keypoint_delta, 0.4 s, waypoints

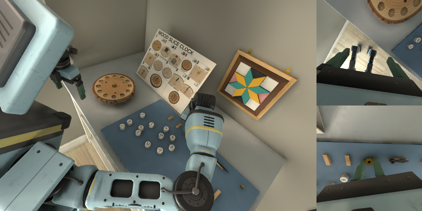R 214 599 399, -1 100 0, 81 0 -58, 24. L -302 463 474, 0 100 0, 91 0 -41, 110. Base. Camera 624, 9 73 68, 99 -12 0

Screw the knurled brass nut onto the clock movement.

R477436515520500486481499514 L500500500 B500500500
